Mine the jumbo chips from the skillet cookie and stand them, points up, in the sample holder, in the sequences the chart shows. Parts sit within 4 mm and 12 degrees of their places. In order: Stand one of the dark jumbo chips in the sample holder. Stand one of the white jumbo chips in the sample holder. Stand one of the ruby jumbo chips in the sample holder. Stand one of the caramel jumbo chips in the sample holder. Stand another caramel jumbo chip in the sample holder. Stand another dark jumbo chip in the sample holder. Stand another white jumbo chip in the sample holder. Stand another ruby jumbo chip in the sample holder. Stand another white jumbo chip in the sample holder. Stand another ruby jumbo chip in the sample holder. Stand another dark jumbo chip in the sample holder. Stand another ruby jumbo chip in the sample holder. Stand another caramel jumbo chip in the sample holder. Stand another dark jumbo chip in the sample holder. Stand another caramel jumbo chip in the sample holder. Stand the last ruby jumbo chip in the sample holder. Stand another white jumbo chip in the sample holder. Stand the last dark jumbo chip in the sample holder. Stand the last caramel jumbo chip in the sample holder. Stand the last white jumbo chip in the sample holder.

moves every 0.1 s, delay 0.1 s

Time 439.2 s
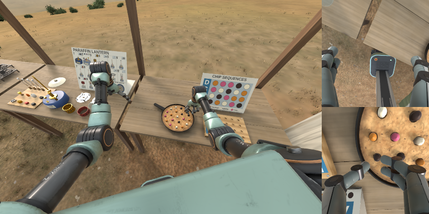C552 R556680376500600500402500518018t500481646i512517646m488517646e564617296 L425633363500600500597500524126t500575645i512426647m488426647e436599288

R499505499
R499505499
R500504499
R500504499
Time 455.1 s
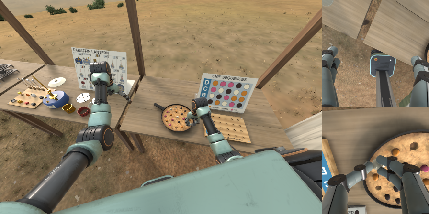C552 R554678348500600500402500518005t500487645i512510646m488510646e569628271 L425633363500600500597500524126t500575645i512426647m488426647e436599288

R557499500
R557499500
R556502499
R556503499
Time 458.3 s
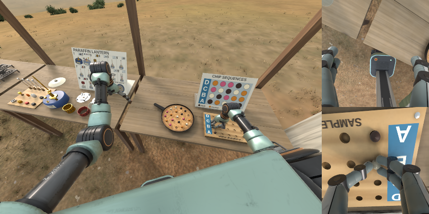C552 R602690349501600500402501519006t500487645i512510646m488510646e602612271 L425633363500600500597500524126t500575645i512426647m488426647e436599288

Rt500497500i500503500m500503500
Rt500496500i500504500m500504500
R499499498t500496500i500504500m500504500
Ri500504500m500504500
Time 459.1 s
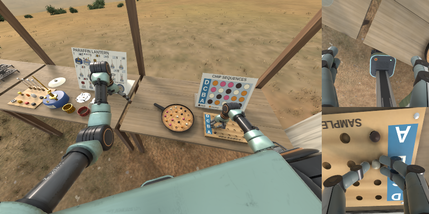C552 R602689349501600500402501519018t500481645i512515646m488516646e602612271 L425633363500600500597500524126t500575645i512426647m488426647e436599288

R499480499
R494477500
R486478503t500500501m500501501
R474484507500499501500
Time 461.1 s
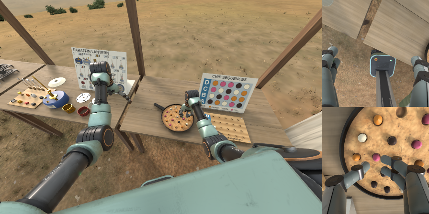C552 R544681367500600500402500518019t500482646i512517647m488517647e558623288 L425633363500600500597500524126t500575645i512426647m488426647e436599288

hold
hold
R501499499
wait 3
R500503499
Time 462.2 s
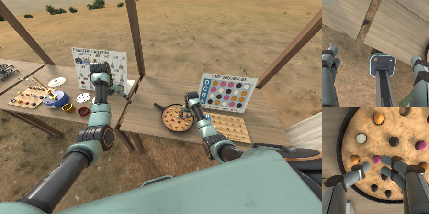C552 R544685367500600500402500518019t500482646i512517647m488517647e557623288 L425633363500600500597500524126t500575645i512426647m488426647e436599288

R500510499
R500506499
R500503499
hold
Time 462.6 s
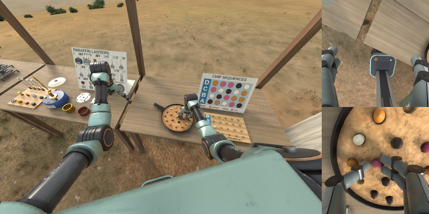C552 R544689367500600500402500518019t500482646i512517647m488517647e557623289 L425633363500600500597500524126t500575645i512426647m488426647e436599288

R500500498
Rt500505500i500495500m500495500
Rt500506500i500494500m500494500
Rt500506500i500494500m500494500
Rt500506500i500494500m500494500
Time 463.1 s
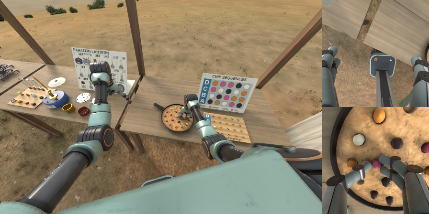C552 R544690368500600500402500518012t500485646i512514647m488514647e557623289 L425633363500600500597500524126t500575645i512426647m488426647e436599288

Rt500501499i500499499m500497499
Rt500504498i500496498m500496498
Rt500508496i500494497m500494497
Rt500511496i500492497m500493497
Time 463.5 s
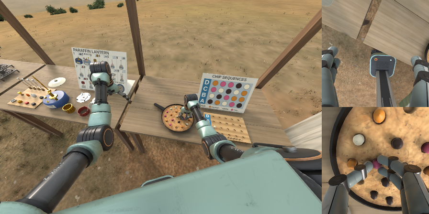C552 R544690367500600500402500518007t500487646i512512647m488511647e557623289 L425633363500600500597500524126t500575645i512426647m488426647e436599288

Rt500510496
Ri500492497
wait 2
R500498499
R500497499
R500495499
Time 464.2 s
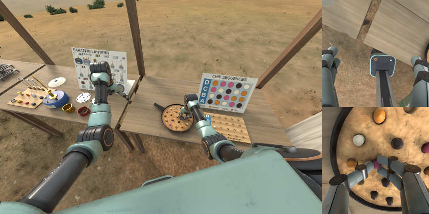C552 R544690367500600500402500518005t500489645i512511647m488510646e557623289 L425633363500600500597500524126t500575645i512426647m488426647e436599288

R499494499
R499491499
R501489499
R507485498
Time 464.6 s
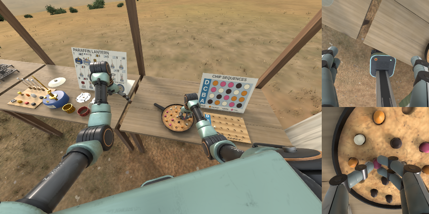C552 R544688367500600500402500518005t500489645i512511647m488510646e557623288 L425633363500600500597500524126t500575645i512426647m488426647e436599288

R515481498
R528480496
R540483495
R549489494
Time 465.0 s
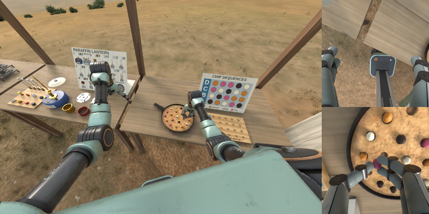C553 R551681367500600500402500518005t500489645i512511647m488510646e563623287 L425633363500600500597500524126t500575645i512426647m488426647e436599288

R554494494
R555498493
R556500493
R555501493
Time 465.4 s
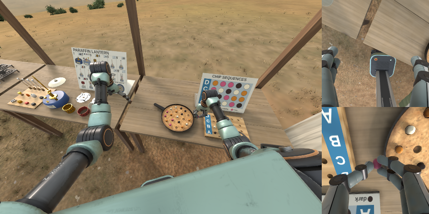C552 R572678365500600500402500518005t500489645i512511647m488510646e581619285 L425633363500600500597500524126t500575645i512426647m488426647e436599288

R554502493
R549504493
R544504494
R530503496
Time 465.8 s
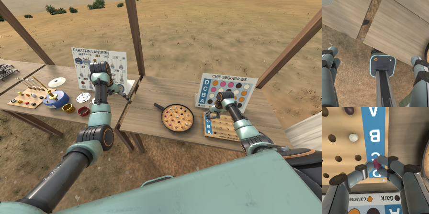C552 R595680362500600500402500518005t500489645i512511647m488510646e595612282 L425633363500600500597500524126t500575645i512426647m488426647e436599288

R518501497
R507500498
hold
hold
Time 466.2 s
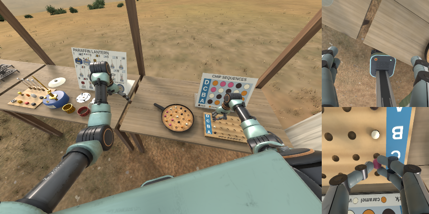C552 R605681361500600500402500518005t500489645i512511647m488510646e599610282 L425633363500600500597500524126t500575645i512426647m488426647e435599288

hold
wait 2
R498498498
hold
hold
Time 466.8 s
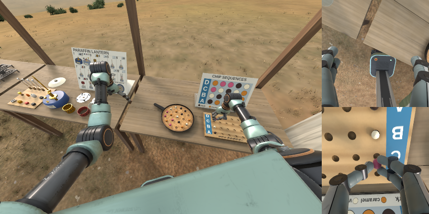C552 R604681361500600500402500518005t500489645i512511647m488510646e599610282 L425633363500600500597500524126t500575645i512426647m488426647e435599288

hold
R500503499
R500508499
R499512499
R499513499
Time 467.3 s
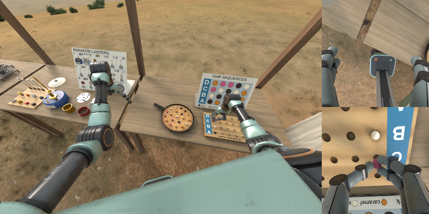C552 R604684361500600500402500518005t500489645i512511647m488510646e598610283 L425633363500600500597500524126t500575645i512426647m488426647e435599288

R499512499
R499509499
R499505499
R499503499
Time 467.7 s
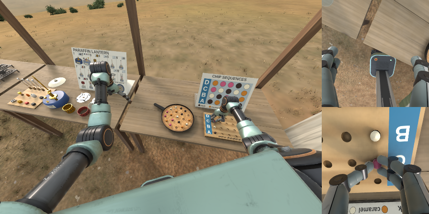C552 R604689361500600500402500518005t500489645i512511647m488510646e595612284 L425633363500600500597500524126t500575645i512426647m488426647e436599288

R500501499
hold
hold
hold
Rt500504498i500496498m500497499
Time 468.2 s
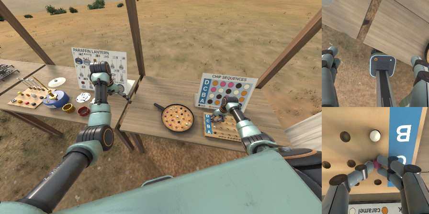C552 R605690362500600500402500518005t500489645i512511646m488510646e595612284 L425633363500600500597500524126t500575645i512426647m488426647e436599288

R499499498t500500501i500499500m500499500
Rt500498500i500502500m500502500
R500499498t500497500i500503500m500503500
Rt500496500i500504500m500504500
Rt500495500i500505500m500505500
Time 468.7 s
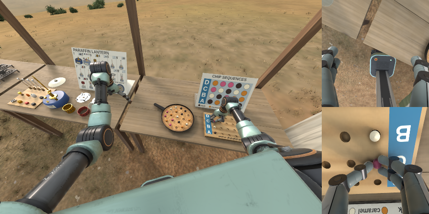C552 R604689361500600500402500518009t500487645i512513647m488512647e595612284 L425633363500600500597500524126t500575645i512426647m488426647e436599288

Rt500494500i500505500m500506500
Rt500495500i500504500m500504500
Rt500496500i500503500m500502500
hold
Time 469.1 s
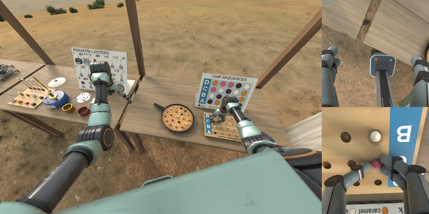C552 R605690361500600500402500518019t500481645i512518646m488517646e595612284 L425633363500600500597500524126t500575645i512426647m488426647e436599288

R499496499t500498500
R499492499t500503499i500498499m500498499
R499486499t500508498i500494499m500495499
R498480499t500510497i500492498m500493498
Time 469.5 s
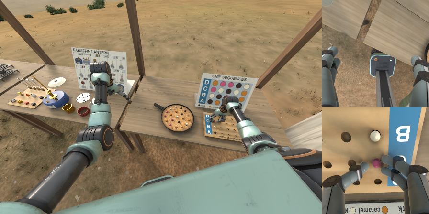C552 R604688361500600500402500518022t500480645i512519646m488517646e595612284 L425633363500600500597500524126t500575645i512426647m488426647e436599288

R494477499t500498501i500501501m500501501
R486479499t500495502i500503501m500504501
R473483500
R461490501
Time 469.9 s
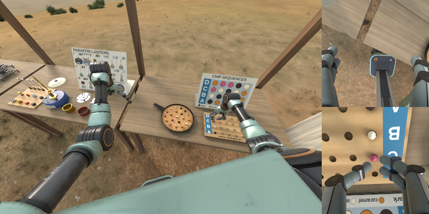C552 R602680362500600500402500518016t500483644i512516646m488515646e598610282 L425633363500600500597500524126t500575645i512426647m488426647e435599288

R451496502
R448498503
R447500503
R446502502
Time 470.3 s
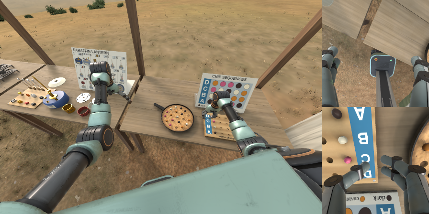C552 R583678363500600500402500518019t500481645i512517646m488517646e589616283 L425633363500600500597500524126t500575645i512426647m488426647e436599288

R449503501
R454504501
R463504501
R475503500
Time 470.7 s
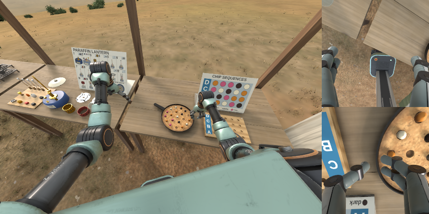C552 R562680364500600500402500518019t500481645i512517646m488518646e573622284 L425633363500600500597500524126t500575645i512426647m488426647e436599288

R488501500
hold
R499499499
hold
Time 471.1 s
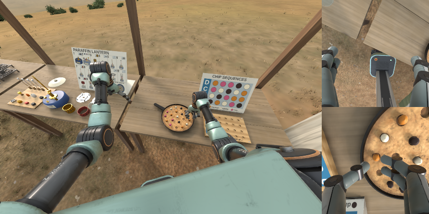C552 R555681364500600500402500518019t500481645i512517646m488518646e567623285 L425633363500600500597500524126t500575645i512426647m488426647e436599288

hold
R500504499
R500509499
R500512499
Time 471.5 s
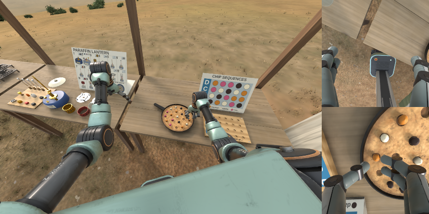C552 R555682364500600500402500518019t500481645i512517646m488518646e567623285 L425633363500600500597500524126t500575645i512426647m488426647e436599288

R500513499
R500512499
R499510499
R499506499
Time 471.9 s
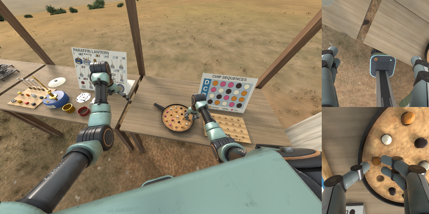C552 R555688364500600500402500518019t500481645i512517646m488518646e566623285 L425633363500600500597500524126t500575645i512426647m488426647e436599288

R500504499
hold
hold
Rt500503500i500497500m500496500
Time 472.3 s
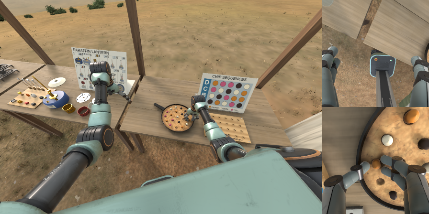C552 R555690365500600500402500518019t500481645i512517646m488518646e565623286 L425633363500600500597500524126t500575645i512426647m488426647e436599288

Rt500504500i500496500
Rt500504500m500496500
Rt500504500i500496500m500496500
Rt500504500i500496500m500496500
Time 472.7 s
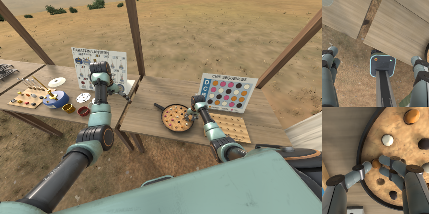C552 R555690365500600500402500518012t500485645i512514646m488514646e565623286 L425633363500600500597500524126t500575645i512426647m488426647e436599288

Rt500504500i500496500m500496500
Rt500499500i500496500m500500501
Rt500502499i500499499m500498499
Rt500506497i500497498m500496498
Rt500510496i500495497m500493497
Rt500510496i500494498
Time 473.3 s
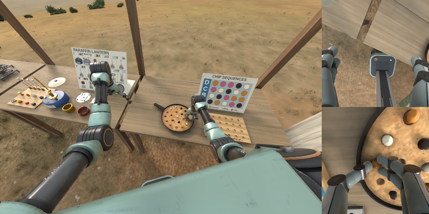C552 R555690365500600500402500518008t500486645i512511646m488511646e566623286 L425633363500600500597500524126t500575645i512426647m488426647e436599288

hold
Rt500508497
hold
hold
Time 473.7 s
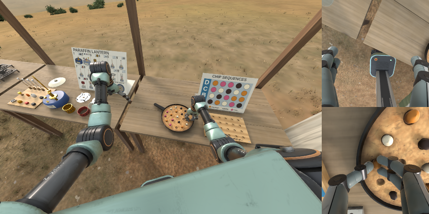C552 R555690365500600500402500518005t500488645i512511646m488510646e566623285 L425633363500600500597500524126t500575645i512426647m488426647e436599288

R500498499
R500497499
R499495499
R499494498
R500491499
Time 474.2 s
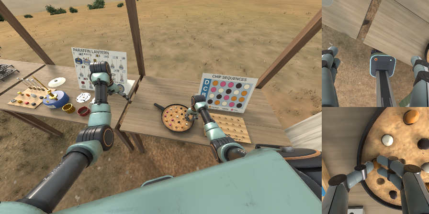C552 R555689364500600500402500518005t500488645i512511646m488510646e566623285 L425633363500600500597500524126t500575645i512426647m488426647e436599288

R501489499
R505484500
R512481501
R524480503
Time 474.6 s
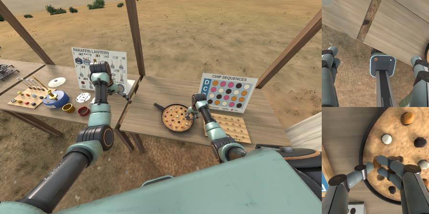C552 R556685365500600500402500518005t500488645i512511646m488510646e567623285 L425633363500600500597500524126t500575645i512426647m488426647e436599288

R534483505
R541489506
R545495507
R547498507
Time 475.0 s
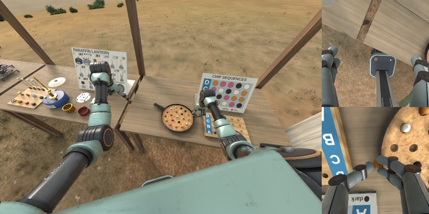C552 R569678367500600500402500518005t500488645i512511646m488510646e577619287 L425633363500600500597500524126t500575645i512426647m488426647e436599288

R547499507
R547500507
R545502506
R542504506
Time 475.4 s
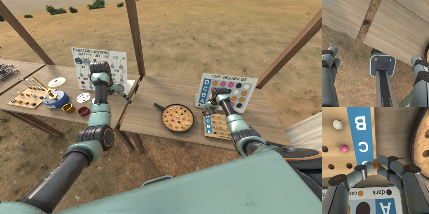C552 R590679370500600500402500518005t500488645i512511646m488510646e587613291 L425633363500600500597500524126t500575645i512426647m488426647e436599288

R537504505
R525502503t500507497i500493497
R515501501
R506500499
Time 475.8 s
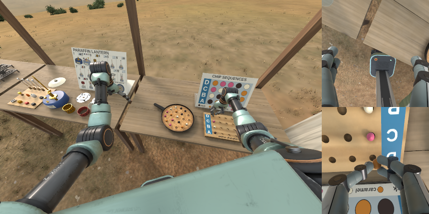C553 R605681373499600500402499518005t500488645i512511646m488510646e590607296 L425633363500600500597500524126t500575645i512426647m488426647e435599288

hold
hold
R499503499
R499508499
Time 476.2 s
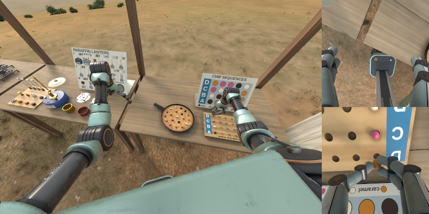C552 R607681373500600500402500518005t500488645i512511646m488510646e590606297 L425633363500600500597500524126t500575645i512426647m488426647e436599288

R498512499
R498513499
R499511498
R499508498
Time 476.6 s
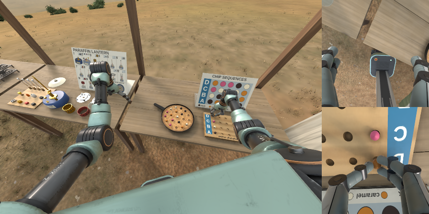C553 R607687373500600500402500518005t500488645i512511646m488510646e588606299 L425633363500600500597500524126t500575645i512426647m488426647e436599288

R499505499
R499503499
hold
R499499498
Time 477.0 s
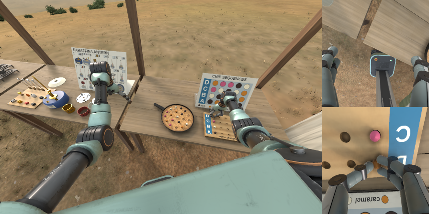C552 R607690374500600500402500518005t500488645i512511646m488510646e586605300 L425633363500600500597500524126t500575645i512426647m488426647e436599288

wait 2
Rt500504499i500497499m500497499
Rt500500501i500499500m500499500
Rt500498500i500501500m500502500
Rt500497500i500503500m500503500
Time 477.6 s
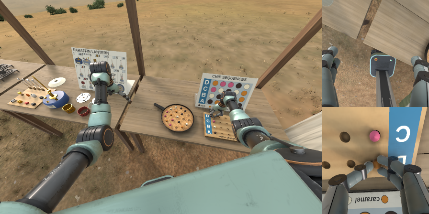C552 R607690374500600500402500518007t500488645i512511646m488511646e586605301 L425633363500600500597500524126t500575645i512426647m488426647e436599288

R500499498t500496500i500504500m500504500
Rt500496500i500504500
Rt500496500m500503500
Ri500503500m500503500
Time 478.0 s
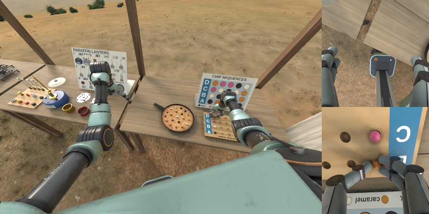C552 R607690374500600500402500518013t500484645i512515646m488514646e586605300 L425633363500600500597500524126t500575645i512426647m488426647e436599288

Rt500498500i500501500
Ri500501500m500502500
R499496498
R499491498
R499485498
